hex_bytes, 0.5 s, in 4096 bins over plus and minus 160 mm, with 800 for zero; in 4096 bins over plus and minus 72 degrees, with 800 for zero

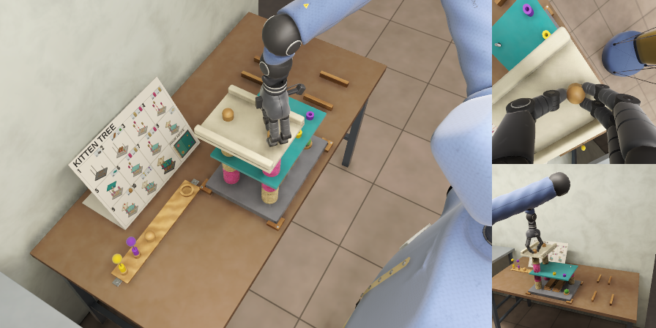R 62 1122 873, 0 100 -1, 32 -1 -95, 22, tips 0 -23 176, 15 23 178, -15 21 178. Base. Camera 1501, -1 83 56, 100 1 0

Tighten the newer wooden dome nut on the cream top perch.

8247FF7F77FE809D9DF3E8007E780380081A80C800812801800800800
